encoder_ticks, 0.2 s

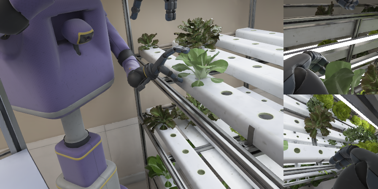R joints 93 22 -62 81 -124 100 -131, 567 -137 1515, -5 -4 -100, 100 -3 -5, 83, tips 17 -11 104, 26 92 107, 7 92 107. L joints 31 7 -57 81 -89 -63 102, 573 54 1325, 97 12 -19, -19 -4 -98, 83, tips 18 15 101, 26 -93 106, 7 -93 106. Torso joints 680. Camera 836 -659 1565, -48 78 -41, 87 48 -11
3101,2293,1339,2966,640,3190,560,83,17,-11,104,26,92,107,7,92,107,2402,2131,1399,2968,1040,1334,3209,83,18,15,101,26,-93,106,7,-93,106,680

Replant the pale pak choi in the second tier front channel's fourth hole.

3101,2292,1339,2964,640,3189,559,83,17,-11,104,26,92,107,7,92,107,2403,2132,1401,2967,1044,1337,3206,77,17,12,102,26,-84,108,7,-88,107,680
